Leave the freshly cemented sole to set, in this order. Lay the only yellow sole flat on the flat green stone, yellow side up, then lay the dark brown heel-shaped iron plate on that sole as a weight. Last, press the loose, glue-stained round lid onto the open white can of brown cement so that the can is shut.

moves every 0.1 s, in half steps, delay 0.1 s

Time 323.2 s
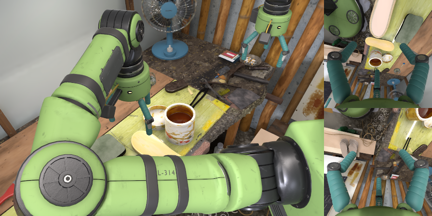C544 R572607412500600500400500493102e634563382 L480607352500600500400500493102e469564285

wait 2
L500504500501502499500
L499510499500506497500
L497516497501510496500
L497524497501514493500e488528495
L499530499504518490500e484540494
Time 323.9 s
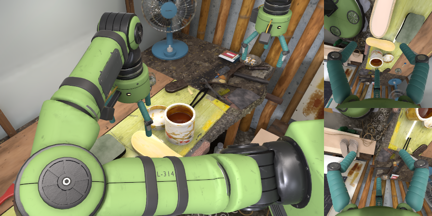C544 R572607412500600500400500493102e634563382 L480609352501600500400501496102e468565284

L500536500504524490500e481546497
L503542503505530488500e480552501
L507548507505534488500e479558505
L515554511506540487500e478564510
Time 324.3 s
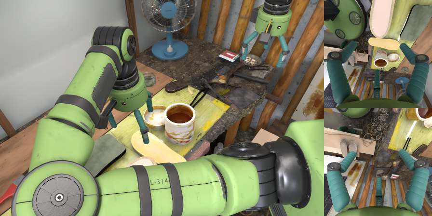C544 R572607412500600500400500493102e634563382 L480614352508600502401507509102e465572283

L523556516506546487500e477566517
L529556521508552488500e477566525
L537554525509558490500e479564535
L541552529510562492500e481558542
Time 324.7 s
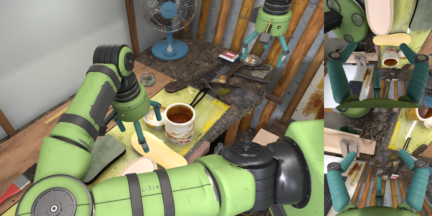C544 R572607412500600500400500493102e634563382 L483624354516599503407514535102e461584286

L545548530510566495500e483552552
L548542533510568498500e484542556
L550536532511570499500e489530560
L547530532511570502500e490520559
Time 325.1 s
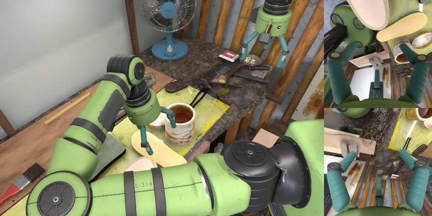C544 R572607412500600500400500493102e634563382 L491633360521598501428514568102e458593294

L545526530510570507500e493512558
L541520529510568509500
L537516525510564512500
L529512521509560514500e502498551
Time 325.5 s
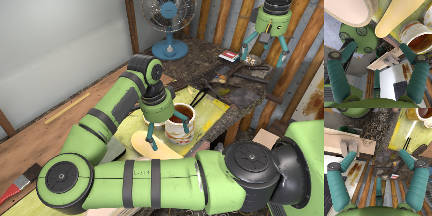C544 R572607412500600500400500493102e634563382 L499637365518598499463508592102e457596305

Re500498500 L522510517508554515500e503484544
L516508515506548514500e505480537
L510504512505546515500e506476535
L508502512505544515500e506472529
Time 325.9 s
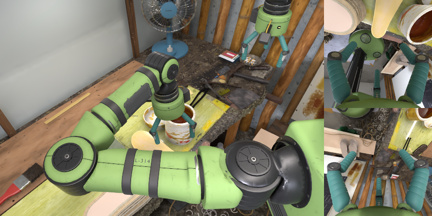C544 R572607412500600500400500493102e634563382 L503640368510599499493502600102e457595313

L503500508503534514500e505476524
L500500506502522510500e503482514
L499500504500514506500
L500500503500508503500
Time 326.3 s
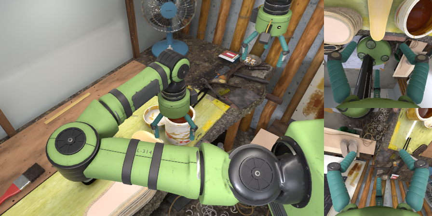C544 R572607412500600500400500493102e634563382 L504640370501600500515500599102e458591317

hold
hold
hold
R500502500 L500502500
R500512500e500514500 L500512500e500512500
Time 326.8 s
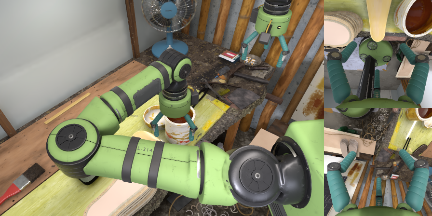C544 R572607412500600500400500493102e634563382 L504640370500600500518500598102e458590318

R500528500e500528500 L500528500e500526500
R500544500e500544500 L500544500e500542500
R500558500e501554501 L500558500e500552500
R500566500e503560503 L500566500e500558500
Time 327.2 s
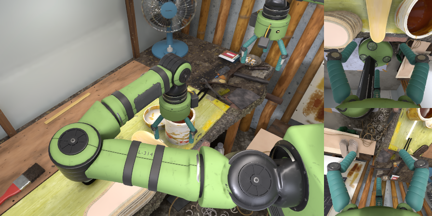C544 R572611412500600500400500493102e634567382 L504644370500600500518500598102e458594318

R500564500e501558501 L500562500e500558500
R500558500e501556501 L500558500e500556500
R500552500e500554500 L500554500e500554500
R500552500e500554500 L500554500e500554500
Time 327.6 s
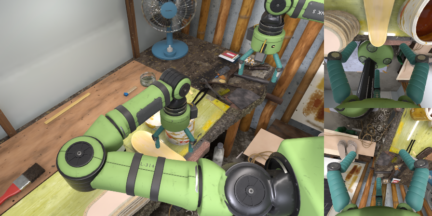C544 R572622412500600500400500493102e635577382 L504655370500600500518500598102e458603318

R500552500e500554500 L500552500e500554500
R500552500e500552500 L500552500e500554500
R500550500e500550500 L500550500e500552500
R500546500e499548499 L500546500e500548500
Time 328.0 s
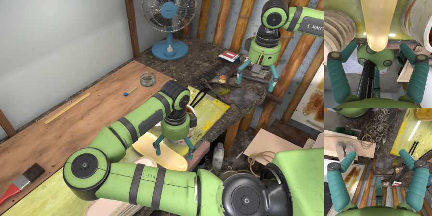C544 R572631412500600500400500493102e635586383 L504664370500600500518500598102e458613318

R500534500e497542497 L500534500e500544500
R500520500 L500520500
hold
hold
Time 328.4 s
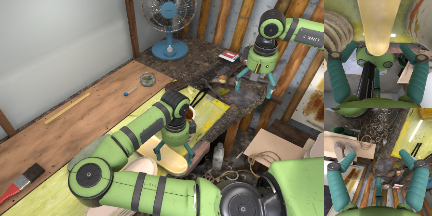C544 R572638412500600500400500493102e634594382 L504670370500600500518500598102e458620318

hold
L499512499
L500526497
R500500500 L500546494500498500500
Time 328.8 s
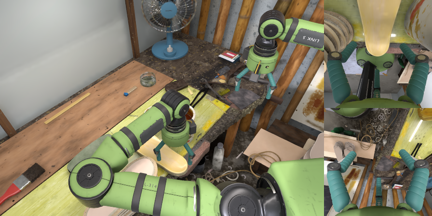C544 R572638412500600500400500493102e634594382 L504671370500600500518500598102e458621318

L500560494
L498562496
L499556499
L500540500
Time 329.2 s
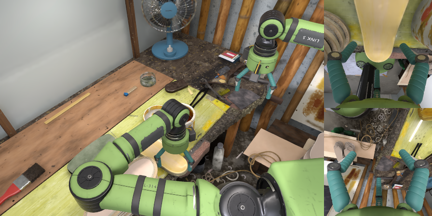C544 R572638412500600500400500493102e634594382 L504680370500600500518500598102e458623317

L500526500
hold
L500506500
hold
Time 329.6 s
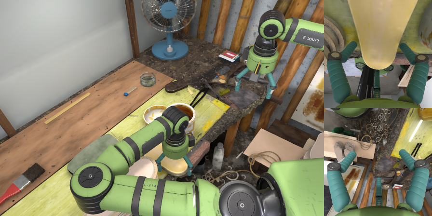C544 R572638412500600500400500493102e634594382 L504685370500600500518500598102e458624317

hold
hold
L500500500500500500470
hold
hold
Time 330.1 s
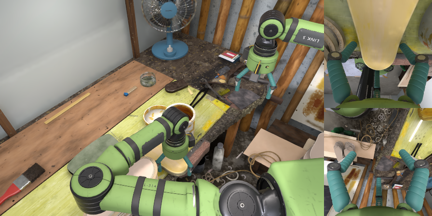C544 R572638412500600500400500493102e634594382 L504686370500600500518500598100e458624317

hold
hold
hold
L500502500
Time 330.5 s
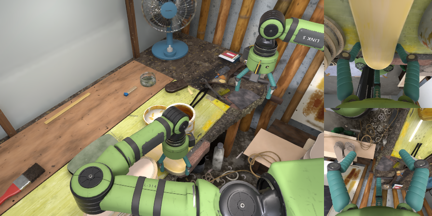C544 R572638412500600500400500493102e634594382 L504685370500600500517500598084e458624317

hold
hold
hold
L499498501499500501491
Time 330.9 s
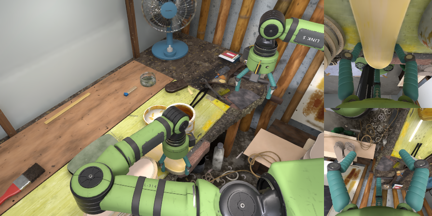C544 R572638412500600500400500493102e634594382 L504685370500600500517500598079e458624317

L499488501
L499466501501498501504
L500440500501498501500
L500414500501496501504
